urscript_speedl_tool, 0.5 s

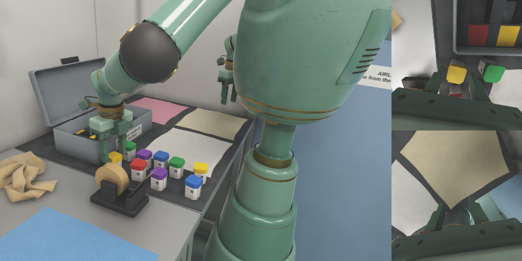R 158 324 1006, 0 100 0, 72 0 69, 49. L -198 401 662, 1 100 0, 55 -1 83, 51. Base. Camera 455, 4 42 91, 100 -9 0

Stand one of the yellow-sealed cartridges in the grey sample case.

speedl(in_tool([0.000, 0.000, 0.000, 0.00, 0.00, 0.00]), a=5) # right
rq_move(141) # right
speedl(in_tool([-0.001, 0.000, 0.010, 0.00, 0.00, 0.00]), a=5) # left
rq_move(183) # left
set_base([0.000, 0.000, 0.000])
